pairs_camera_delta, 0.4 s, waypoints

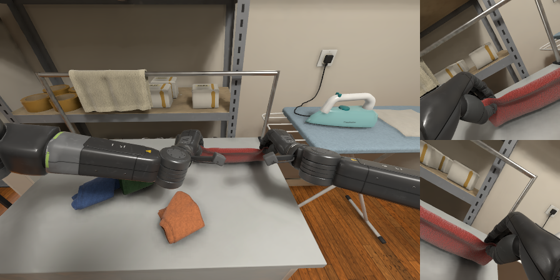R 187 30 581, -20 36 91, -2 -93 37, 0, tips 8 40 123, 17 54 126, 2 55 126, -12 57 120, -28 57 108. L -35 32 576, 18 36 92, 2 93 -37, 2, tips 16 -40 123, 20 -58 125, 4 -57 125, -12 -57 120, -28 -57 109. Base. Head 0 27. Camera 1280, 0 -80 -59

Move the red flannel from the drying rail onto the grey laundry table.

R: position x=-1 y=+45 z=-10 rotation rx=-0.1 ry=-0.1 rz=+0.0 thumb thumb_x=+9 thumb_y=+26 thumb_z=-12 index index_x=+2 index_y=-17 index_z=-7 middle middle_x=+2 middle_y=-11 middle_z=-5 ring ring_x=+0 ring_y=+0 ring_z=+0 little little_x=+1 little_y=-1 little_z=+0 | L: position x=+0 y=+45 z=-10 rotation rx=-0.2 ry=+0.0 rz=+0.1 grip=-2 thumb thumb_x=+3 thumb_y=-22 thumb_z=-10 index index_x=+0 index_y=+15 index_z=-6 middle middle_x=+0 middle_y=+7 middle_z=-3 ring ring_x=+0 ring_y=-1 ring_z=+0 little little_x=+0 little_y=+0 little_z=+0 | base forward=+0 left=+0 turn_left=+0.0
